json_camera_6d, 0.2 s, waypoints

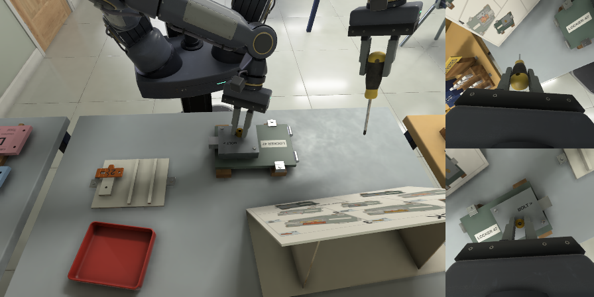R 45 -46 653, -15 85 51, -93 -29 22, 18. L 328 -171 534, 18 82 55, -75 -25 61, 33. Base. Camera 582, -2 -58 -82
{"right": {"position": [0.045, -0.046, 0.653], "rotation": [-0.333, 0.440, -0.834, -0.932, -0.290, 0.219], "gripper": 0.018}, "left": {"position": [0.328, -0.171, 0.534], "rotation": [-0.640, 0.520, -0.567, -0.748, -0.252, 0.614], "gripper": 0.033}, "base": [0.000, 0.000, 0.000]}

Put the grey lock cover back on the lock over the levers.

{"right": {"position": [0.044, -0.045, 0.654], "rotation": [-0.328, 0.439, -0.837, -0.934, -0.284, 0.217], "gripper": 0.040}, "left": {"position": [0.329, -0.171, 0.534], "rotation": [-0.640, 0.519, -0.567, -0.748, -0.252, 0.614], "gripper": 0.024}, "base": [0.000, 0.000, 0.000]}
